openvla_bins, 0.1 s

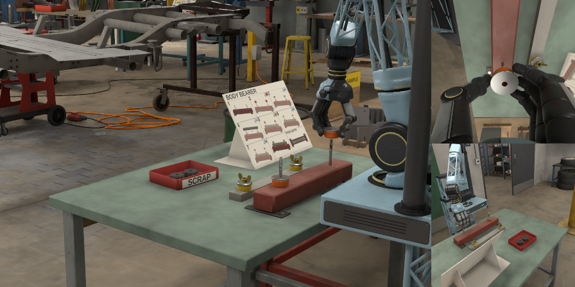R 394 -46 2369, -3 96 27, -77 -19 61, 48, tips 0 -34 176, 30 26 177, 0 36 178, -30 26 177. Base. Camera 727, 0 -97 -25

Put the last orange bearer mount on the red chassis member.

128 130 128 128 128 128 55 128 128 128 128 128 128 128 128 128 128 128 128 128 128 128
